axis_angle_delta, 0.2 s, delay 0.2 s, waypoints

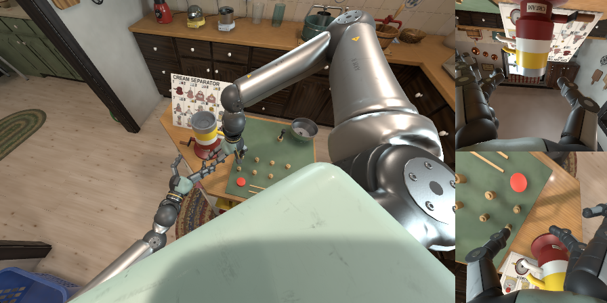R 406 -214 152, 0 1 -100, 17 99 1, 67, tips 0 -46 145, 23 107 125, 0 39 146, -23 103 129. L 470 -51 164, 72 -69 -1, 69 72 0, 93, tips 0 56 145, 23 -99 133, 0 -54 146, -23 -106 125. Base. Head -29 57. Camera 115 -34 740, 47 -26 -84, -48 -88 0

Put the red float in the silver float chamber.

right position: -6.7 -1.2 -6.5; rotation: -0.27 0.15 0.95 0.8; gripper: 5.4; thumb: 0.0 0.5 0.0; index: 0.0 -0.5 0.4; middle: 0.0 -0.3 0.0; ring: 0.0 0.0 0.0
left position: 0.5 0.1 0.5; rotation: -0.96 -0.10 0.25 0.9; gripper: 9.2; thumb: 0.0 0.0 0.0; index: 0.0 -0.3 -0.4; middle: 0.0 -0.1 0.0; ring: 0.0 0.4 0.4
base: 0.0 0.0 0.1
head: 0.5 0.0
